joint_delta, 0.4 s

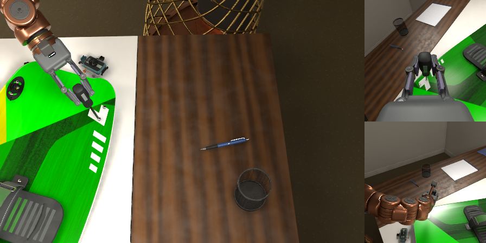R joints -41 27 25 2 52 32 94, 754 309 226, 6 86 -51, 99 -13 -11, 26. Torso joints 588. Camera 954 839 1082, -32 -33 -89, -70 72 -1

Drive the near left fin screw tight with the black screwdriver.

R497500502502500499492475
